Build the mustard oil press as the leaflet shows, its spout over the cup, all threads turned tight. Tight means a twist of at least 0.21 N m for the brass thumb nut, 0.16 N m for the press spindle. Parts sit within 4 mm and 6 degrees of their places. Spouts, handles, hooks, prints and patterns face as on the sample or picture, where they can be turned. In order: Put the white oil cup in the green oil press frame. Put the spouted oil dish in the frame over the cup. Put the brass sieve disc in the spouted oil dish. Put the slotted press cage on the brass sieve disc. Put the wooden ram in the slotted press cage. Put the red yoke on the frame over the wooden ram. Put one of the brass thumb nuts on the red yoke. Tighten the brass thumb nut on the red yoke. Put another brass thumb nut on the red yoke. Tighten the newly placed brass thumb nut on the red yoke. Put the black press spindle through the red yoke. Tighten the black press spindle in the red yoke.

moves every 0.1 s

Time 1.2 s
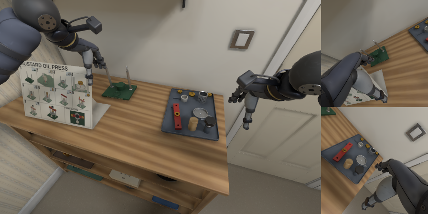C542 R564575327500600500504500600096t515488623i521606624m504606625r487607622l472604602e630562272 L443559359500600500496500400096t515512623i521394624m504394625r487393622l472396602e385552294 E503543

hold
R500498500 L500498500
R500492500e500492500 L500492500e500492500
R500485500e500484500 L500485500e500484500
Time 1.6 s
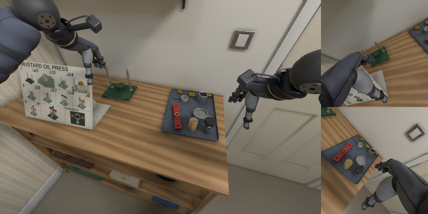C543 R564575327500600500504500600096t515488623i521606624m504606625r487607622l472604602e630563272 L443558359500600500496500400096t515512623i521394624m504394625r487393622l472396602e386553294 E503543

R500478500e499480501 L500478499e501480501
R500475499e499479502 L500475499e501478501
R500476499e499478501 L500476500e501478501
R500478500e500478500 L500478500e500478500
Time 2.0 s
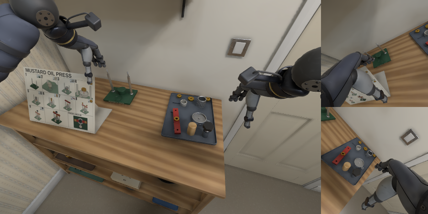C542 R564574327500600500504500600096t515488623i521606624m504606625r487607622l472604602e629563273 L443557359500600500496500400096t515512623i521394624m504394625r487393622l472396602e386552295 E503543

R500478500e500477500 L500478500e500477500
R500479500e500479500 L500478500e500479500
R500479500e500479500 L500479500e500479500
R500478500e500478500 L500478500e500478500
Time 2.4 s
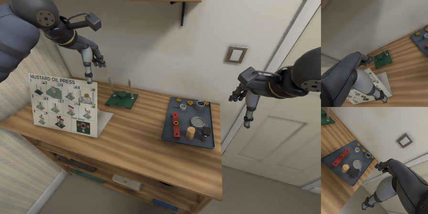C542 R564574327500600500504500600096t515488623i521606624m504606625r487607622l472604602e629563273 L443557359500600500496500400096t515512623i521394624m504394625r487393622l472396602e386552295 E503543

R500478500e500478500 L500478500e500478500
R500479499e500479499 L500479499e500479500
R500483499e501480497 L500483499e498480498
R500490500e500486498 L500490500e499486497
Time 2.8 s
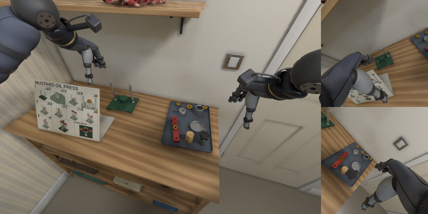C542 R564574327500600500504500600096t515488623i521606624m504606625r487607622l472604602e629562273 L443558359500600500496500400096t515512623i521394624m504394625r487393622l472396602e386552294 E503543

R500497500e500494499
hold
hold
hold
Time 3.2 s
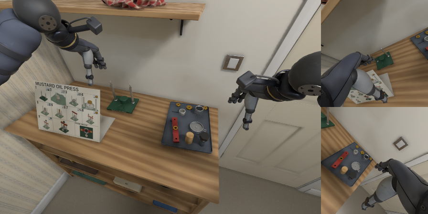C543 R564576327500600500504500600096t515488623i521606624m504606625r487607622l472604602e630563272 L443559359500600500496500400096t515512623i521394624m504394625r487393622l472396602e385552294 E503543

hold
B500500501
B500500506
B500500515
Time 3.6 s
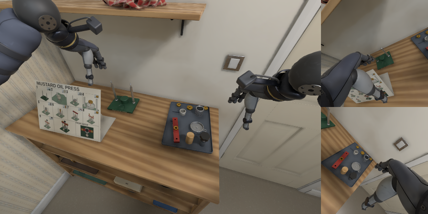C542 R564575327500600500504500600096t515488623i521606624m504606625r487607622l472604602e630563272 L443559359500600500496500400096t515512623i521394624m504394625r487393622l472396602e386552295 E503543

B500500524
L498500499 B500500531
R498499500 L497500499 B500500538
B500500546
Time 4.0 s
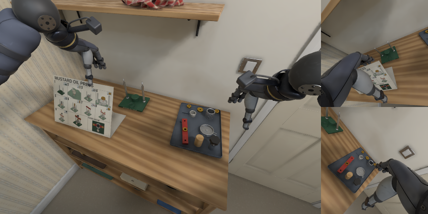C542 R564575327500600500504500600096t515488623i521606624m504606625r487607622l472604602e629563272 L443559359500600500496500400096t515512623i521394624m504394625r487393622l472396602e385552294 E503543

R499500500 B500500553
B500500559
R499500500 B500500564
L499500499 B500500569
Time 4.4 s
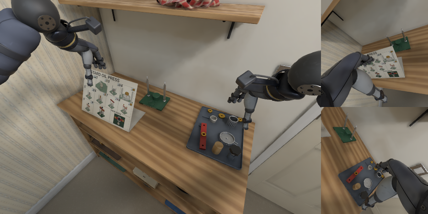C543 R564576327500600500504500600096t515488623i521606624m504606625r487607622l472604602e629563273 L443559359500600500496500400096t515512623i521394624m504394625r487393622l472396602e385552294 E503543

R499499500 B500500574
B500500578
B500500581
B500500583
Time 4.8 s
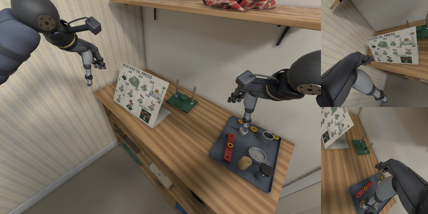C543 R564575327500600500504500600096t515488623i521606624m504606625r487607622l472604602e631563269 L442559359500600500496500400096t515512623i521394624m504394625r487393622l472396602e387552297 E503543

L499499499 B500500584
B500500585
B500500585
B500500585
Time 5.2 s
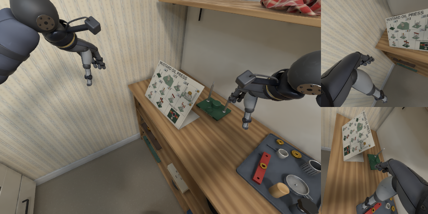C543 R564575327500600500504500600096t515488623i521606624m504606625r487607622l472604602e631563269 L442559358500600500496500400096t515512623i521394624m504394625r487393622l472396602e387552297 E503543

L500500500 B500500583
B500500580
B500500577
B500500573
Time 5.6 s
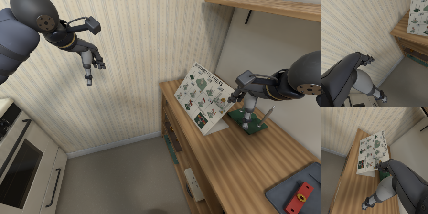C543 R564575327500600500504500600096t515488623i521606624m504606625r487607622l472604602e631563269 L442559359500600500496500400096t515512623i521394624m504394625r487393622l472396602e387552297 E503543

B500500568
B500500563
B500500557
L502499500 B500500551
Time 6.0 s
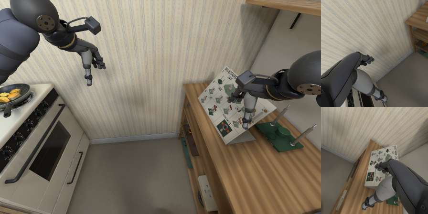C542 R564575327500600500504500600096t515488623i521606624m504606625r487607622l472604602e629563273 L442559359500600500496500400096t515512623i521394624m504394625r487393622l472396602e385552294 E503543

B500500543
R501500499 B500500536
B500500528
L501500500 B500500521
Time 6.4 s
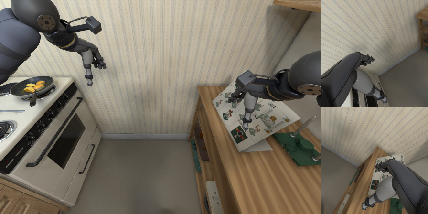C542 R564575327500600500504500600096t515488623i521606624m504606625r487607622l472604602e630563272 L443559359500600500496500400096t515512623i521394624m504394625r487393622l472396602e386552295 E503543

R501500500 B500500513
R502500500 L502500500 B501500505
B508500497
B520500491
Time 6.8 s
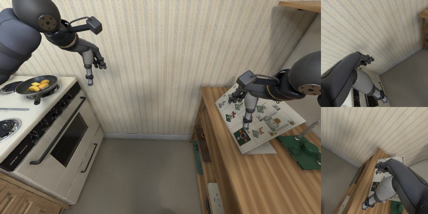C542 R564575328500600501504499600096t515488623i521606624m504606625r487607622l472604602e630563273 L443558359500600500496500400096t515512623i521394624m504394625r487393622l472396602e385552294 E503543

B534500486
B545499482
B554499478
R501502503 B561499476
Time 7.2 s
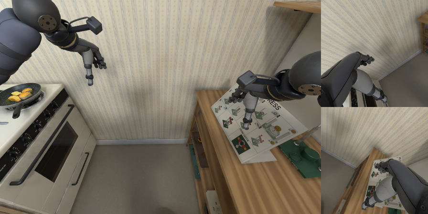C543 R564575327500600500504500600096t515488623i521606624m504606625r487607622l472604602e629563270 L443559359500600500496500400096t515512623i521394624m504394625r487393622l472396602e385552290 E503543

B564499476
B563498475
L501500500 B559499476
B553499480
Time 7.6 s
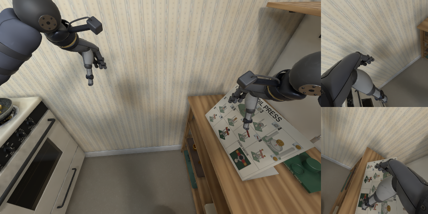C543 R564576327500600500504500600096t515488623i521606624m504606625r487607622l472604602e630563272 L443559359500600500496500400096t515512623i521394624m504394625r487393622l472396602e386552294 E503543

B544499484
L499498496 B532499487
R499498496 L499498495 B519500494
L499497494 B507500497
